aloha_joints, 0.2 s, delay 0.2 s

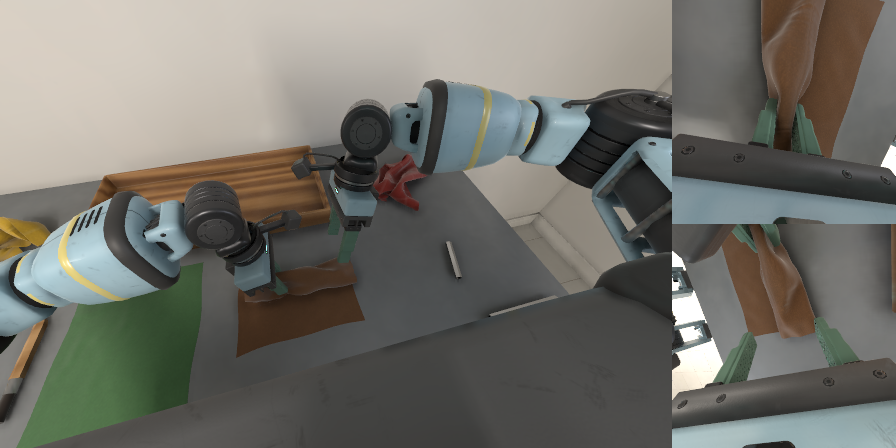R joints 110 35 -93 105 107 -78 -20, 420 -90 106, -25 25 -94, 97 -1 -26, 70. L joints 89 28 -80 111 78 -83 -10, 398 33 40, -8 -25 -97, -100 2 8, 18. Torso joints 451. Base. Head -14 52. Camera 161 -19 498, 60 -15 -78, -25 -97 0
[1.551, 0.488, -1.389, 1.942, 1.367, -1.452, -0.177, 0.16, 1.918, 0.618, -1.618, 1.837, 1.865, -1.366, -0.353, 0.63, 0.451, 0.000, 0.000, 0.000, -0.250, 0.901]

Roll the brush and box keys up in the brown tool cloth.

[1.545, 0.515, -1.437, 2.098, 1.133, -1.430, -0.055, 0.15, 1.918, 0.618, -1.618, 1.838, 1.865, -1.366, -0.352, 0.63, 0.451, 0.000, 0.000, 0.000, -0.250, 0.901]
